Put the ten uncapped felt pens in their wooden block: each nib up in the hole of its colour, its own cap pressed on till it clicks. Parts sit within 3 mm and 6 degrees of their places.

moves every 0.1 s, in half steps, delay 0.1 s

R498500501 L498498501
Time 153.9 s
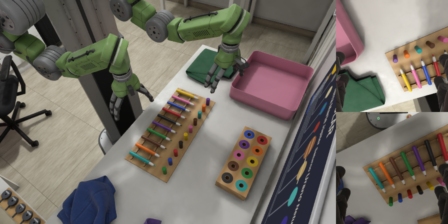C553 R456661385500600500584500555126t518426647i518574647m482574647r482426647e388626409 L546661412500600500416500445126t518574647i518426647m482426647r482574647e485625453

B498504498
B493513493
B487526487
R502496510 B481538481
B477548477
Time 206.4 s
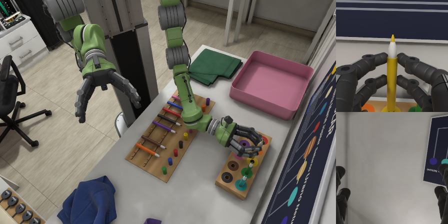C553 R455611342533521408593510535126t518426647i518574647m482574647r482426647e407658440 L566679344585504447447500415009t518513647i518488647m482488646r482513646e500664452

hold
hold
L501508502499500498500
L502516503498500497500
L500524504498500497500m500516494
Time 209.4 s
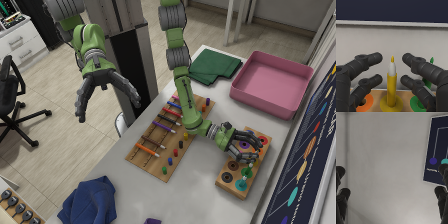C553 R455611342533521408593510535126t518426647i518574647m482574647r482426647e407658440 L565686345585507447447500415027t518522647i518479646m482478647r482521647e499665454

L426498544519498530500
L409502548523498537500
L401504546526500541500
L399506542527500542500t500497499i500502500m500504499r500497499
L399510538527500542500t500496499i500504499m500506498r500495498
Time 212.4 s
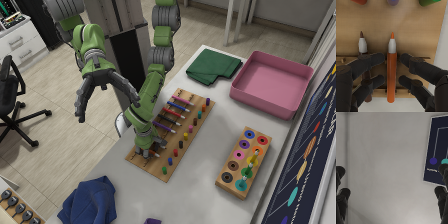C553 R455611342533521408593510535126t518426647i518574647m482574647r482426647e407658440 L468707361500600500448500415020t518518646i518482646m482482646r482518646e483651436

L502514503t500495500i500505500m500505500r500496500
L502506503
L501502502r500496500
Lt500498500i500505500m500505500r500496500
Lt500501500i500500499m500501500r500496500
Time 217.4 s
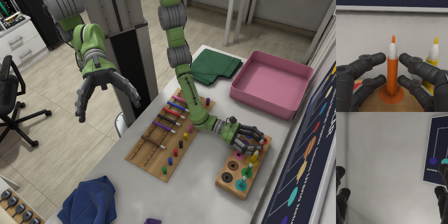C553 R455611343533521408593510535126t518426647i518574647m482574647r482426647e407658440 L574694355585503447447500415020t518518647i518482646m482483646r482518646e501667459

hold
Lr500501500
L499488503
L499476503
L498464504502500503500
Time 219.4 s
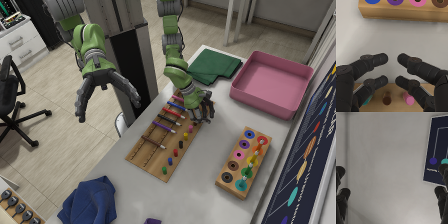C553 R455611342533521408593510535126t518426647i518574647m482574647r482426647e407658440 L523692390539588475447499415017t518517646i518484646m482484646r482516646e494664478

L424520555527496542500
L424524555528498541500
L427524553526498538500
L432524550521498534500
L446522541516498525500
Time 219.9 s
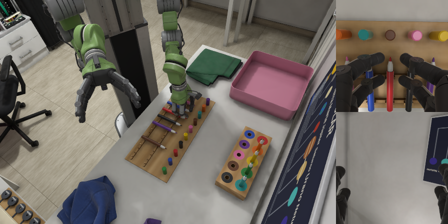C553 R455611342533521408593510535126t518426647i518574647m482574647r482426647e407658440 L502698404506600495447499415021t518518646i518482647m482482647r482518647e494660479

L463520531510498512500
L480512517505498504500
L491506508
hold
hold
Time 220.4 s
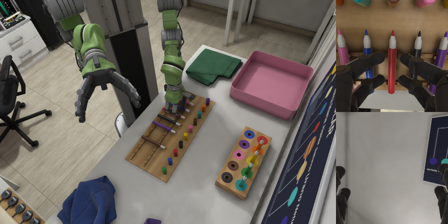C553 R455611343533521408593510535126t518426647i518574647m482574647r482426647e407658440 L496701408500600500448500415021t518518646i518482647m482482647r482518647e494661482

hold
hold
L501510502
L500522500
L500532500498500501500
L500534500
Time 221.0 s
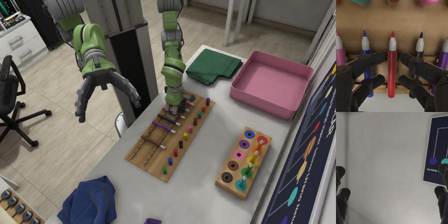C553 R455611343533521408593510535126t518426647i518574647m482574647r482426647e407658440 L496705408500600500448500415021t518518646i518482647m482482647r482518647e494663482

L499528503
L499518503t500498500i500503500m500503500r500497500
L501510502t500496500i500505500m500505500r500495500
Lt500496500i500505500m500506500r500494500
Lt500496500i500505500m500506500r500494500
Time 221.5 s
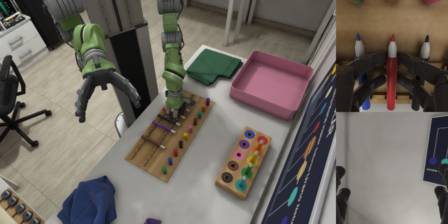C553 R455611343533521408593510535126t518426647i518574647m482574647r482426647e407658440 L496710408500600500448500415014t518515646i518485647m482485647r482515647e494664483

Lt500496501i500506500m500501500r500499500
L499500503t500498499i500504498m500505498r500495498
Lt500494497i500510495m500511495r500489495
Lt500490494i500516492m500517492r500482492
Lt500489495i500516493m500517492r500482492
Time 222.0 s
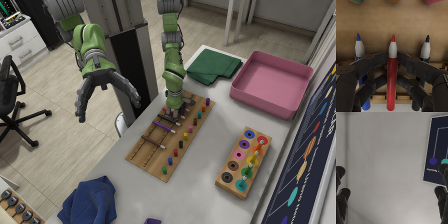C553 R455611342533521408593510535126t518426647i518574647m482574647r482426647e407658440 L496710408500600500448500415010t518514646i518488646m482487646r482513647e494665483

L500490500
L500476500m500516493
L508454497497500495500
L521432492492500484500
L539422483485500472500
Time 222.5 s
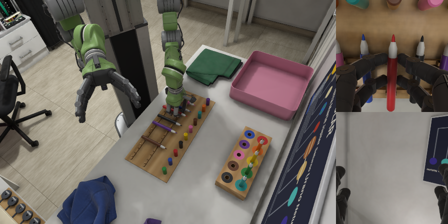C553 R455611342533521408593510535126t518426647i518574647m482574647r482426647e407658440 L499701407505600497448500415010t518513646i518488646m482488646r482513647e494662482

L558428473478500464500
L573440466474500459500
L581452463475500457500
L586464460475500457500
L589472458475500457500
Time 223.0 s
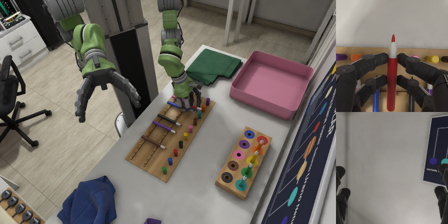C553 R455611343533521408593510535126t518426647i518574647m482574647r482426647e407658440 L519686397539589476448500415010t518513646i518488646m482488646r482513647e494662482

L591478457472500456500
L591482457472502456500
L592486458472502456500
L592492458472502456500
L594496457472500456500
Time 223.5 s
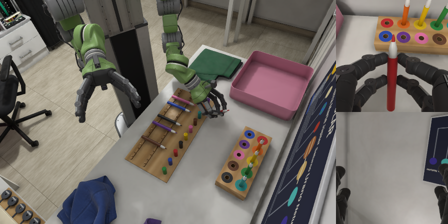C553 R455611343533521408593510535126t518426647i518574647m482574647r482426647e407658440 L542681386566564460448500415010t518513646i518488646m482488646r482513647e494666484

L594500455472500456500
L594502455472500456500
L594506455472502456500
L591510457474502459500
L588514459477502463500
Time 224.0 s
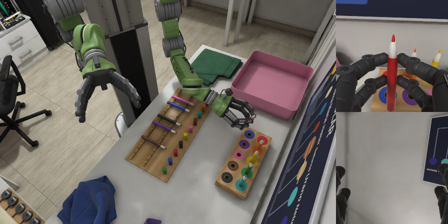C553 R455611342533521408593510535126t518426647i518574647m482574647r482426647e407658440 L568680373583523450448501415010t518513646i518488646m482488646r482513647e495669480

L571516467481502474500
L547518477490504488500
L526514488497502495500
hold
hold
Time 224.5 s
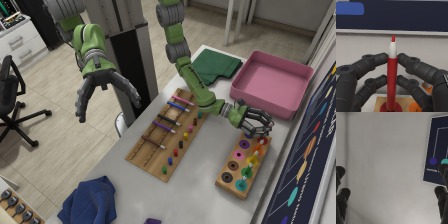C553 R455611343533521408593510535126t518426647i518574647m482574647r482426647e407658440 L582683366585504447447500415010t518513646i518488646m482488646r482513647e500670471

L499500503
hold
L500500500
hold
L500504500498500501500
L500510500
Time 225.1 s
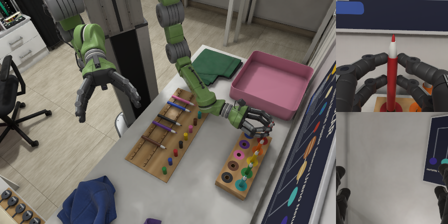C553 R455611342533521408593510535126t518426647i518574647m482574647r482426647e407658440 L582683366585504447447500415010t518513646i518488646m482488646r482513647e500670471

L501514502
L501518502
L498528501
L498534501t500492497i500511496m500512496r500486494
L498532501t500497499i500504499m500504499r500495498
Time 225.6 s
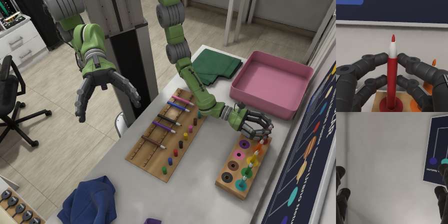C553 R455611343533521408593510535126t518426647i518574647m482574647r482426647e407658440 L582688366585504447447499415010t518513646i518488646m482488646r482513647e501670470

L499526503t500501500i500499500m500499500r500501500
L499516503t500501500i500499500m500499500
L499510503t500502500i500498500m500498500r500502500
Lt500502500i500498500m500498500r500502500
Lt500506500i500494500m500494500r500507500
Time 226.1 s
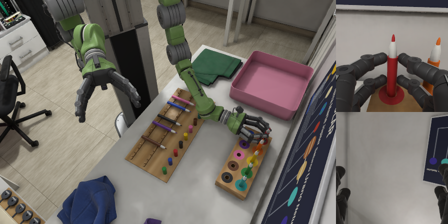C553 R455611343533521408593510535126t518426647i518574647m482574647r482426647e407658440 L582695366585504447447499415014t518516646i518485646m482485647r482515647e501670468

Li500494500m500494500
hold
Li500497500m500497500
hold
hold
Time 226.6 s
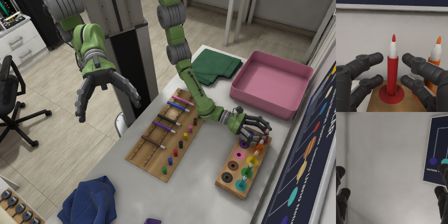C553 R455611343533521408593510535126t518426647i518574647m482574647r482426647e407658440 L582695366585504447447499415026t518521646i518480646m482479647r482522647e501670468

hold
hold
hold
hold
hold
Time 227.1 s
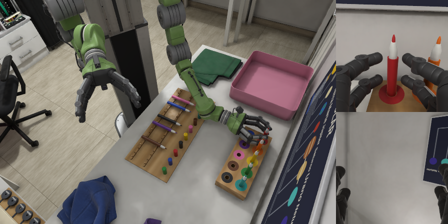C553 R455611343533521408593510535126t518426647i518574647m482574647r482426647e407658440 L582695366585504447447499415027t518521646i518479646m482479647r482522647e501670468

L500484500
L498468501
L497458502503500505500
L490456506507500512500
L470464512511500517500
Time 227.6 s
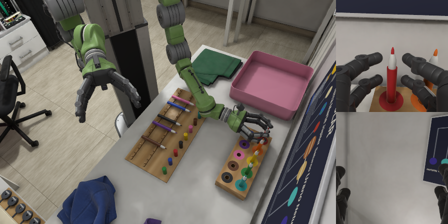C553 R455611342533521408593510535126t518426647i518574647m482574647r482426647e407658440 L582689366585506447447500415027t518521646i518479646m482479647r482522647e500670470

L446478520515500524500
L423490527519500530500
L409496532523498537500
L404504535526498541500
L403508533526500541500t500498500i500503500m500503500r500497500
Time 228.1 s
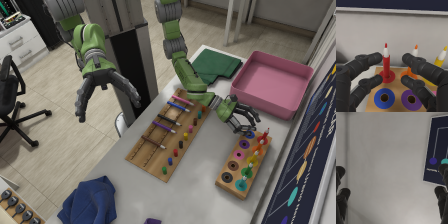C553 R455611343533521408593510535126t518426647i518574647m482574647r482426647e407658440 L564685373579537451448499415027t518521646i518479646m482479647r482522647e495668478

L404510532526500541500i500504499m500504499r500495499
L405510534527500542500t500494498i500509497m500510497r500489497
L405512534527498542500t500500501i500501500m500501500r500498499
L405514534527498542500t500496499i500505499m500506499r500494498
L405516534527498542500t500501502i500497502m500496502r500504502
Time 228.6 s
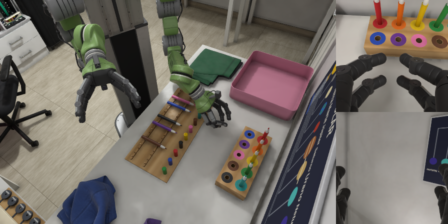C553 R455611342533521408593510535126t518426647i518574647m482574647r482426647e407658440 L540689381561570462447500415016t518517645i518485645m482485645r482514645e494666478

L408518534527498542500t500501500e501488478
L408518534526498541500m500496501e498490475
L409518532526498541500t500501500r500502500
L409520532527498542500
L410522533527498542500
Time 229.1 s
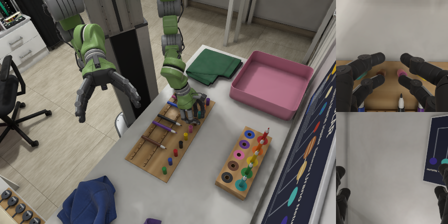C553 R455611342533521408593510535126t518426647i518574647m482574647r482426647e407657440 L515694390530593481447500415021t518519646i518482647m482482647r482518647e494662474

L414524533523498537500
L424524529519498530500
L443520522513498520500
L463516516506498510500
L482510509
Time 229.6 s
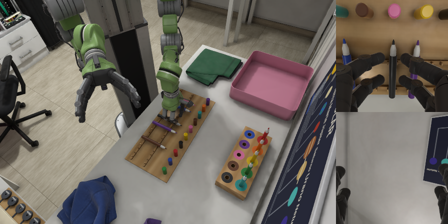C553 R455611343533521408593510535126t518426647i518574647m482574647r482426647e407657440 L492700398501600499448500415021t518519647i518482647m482481647r482518646e493661472

hold
hold
hold
hold
L501510502
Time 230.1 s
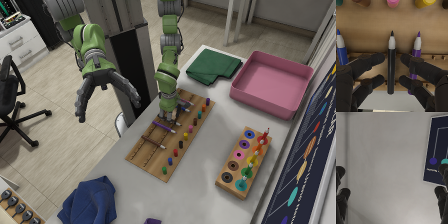C553 R455611342533521408593510535126t518426647i518574647m482574647r482426647e407657440 L490701398500600500448500415021t518519647i518482647m482481647r482518646e493661472

L501522502
L501532502
L501534502500500500500
L499528503
L499518503t500497500i500503500m500503500r500498500
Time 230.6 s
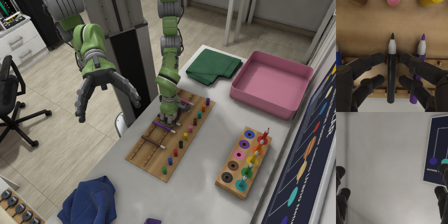C553 R455611342533521408593510535126t518426647i518574647m482574647r482426647e407657440 L491708398500600500448500414021t518519647i518482647m482481647r482518646e493664473

L499508503t500495500i500505500m500505500r500495500
L499504503t500495500i500505500
Lt500495500i500505500m500505500r500495500
Lt500499500i500501500m500505500r500495500
Lt500498499i500504499m500503499r500497499
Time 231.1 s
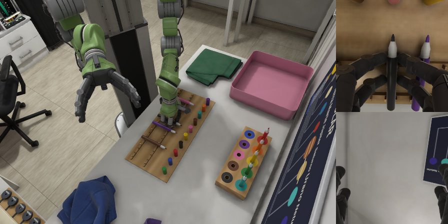C553 R455611343533521408593510535126t518426647i518574647m482574647r482426647e407657440 L491710398500600500448500414012t518514647i518486647m482486647r482514647e493664474

Lt500493497i500511496m500509496r500491496
L501498502t500489495i500517493m500515493r500485493
L500486500t500488495i500517492m500516493r500484493
L502468499499500498500
L506444491494502490500
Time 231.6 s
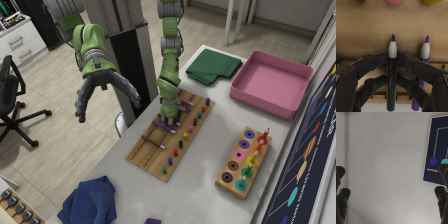C553 R455611342533521408593510535126t518426647i518574647m482574647r482426647e407657440 L491709398500600500448500415010t518513646i518488647m482487646r482513646e493664473

L513426480487504480500
L524426463481506470500
L535434450477506463500
L541446438473506458500
L545456433472508459500
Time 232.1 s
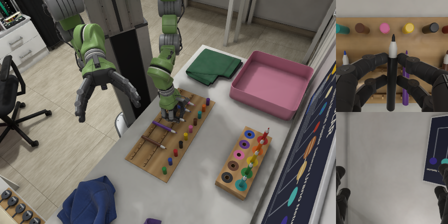C553 R455611343533521408593510535126t518426647i518574647m482574647r482426647e407657440 L498691389524596484445500417009t518513646i518488646m482487646r482513646e491660469

L549466431472508459500
L552472429470508460500
L553478426469508458500
L553484426467508459500
L555490425468508461500
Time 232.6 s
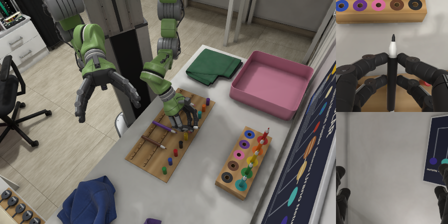C553 R455611343533521408593510535126t518426647i518574647m482574647r482426647e407657440 L512682368554574459439501421009t518513646i518488646m482487646r482513646e490663465

L556494424467508462500
L556498424467508462500
L556500424465508460500
L556504424464508461500
L556508427465508463500
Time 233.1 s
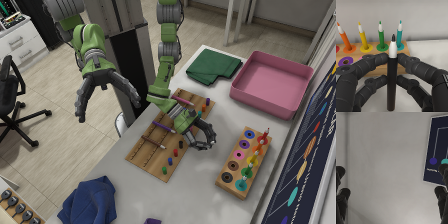C553 R455611342533521408593510535126t518426647i518574647m482574647r482426647e407657440 L526680349570540441435501424009t518513646i518488646m482488646r482513646e491665462

L552514429470508467500
L547516435474508474500
L536518451482506483500
L524518471
L512512490497502499500
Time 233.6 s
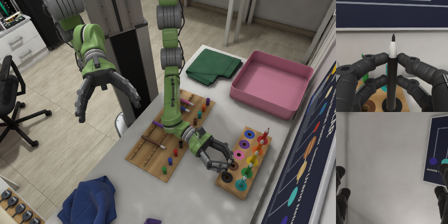C553 R455611342533521408593510535126t518426647i518574647m482574647r482426647e407657440 L539682330572504431431500428009t518513646i518488646m482488646r482513646e494662448

hold
L500500504500502500500
hold
hold
hold
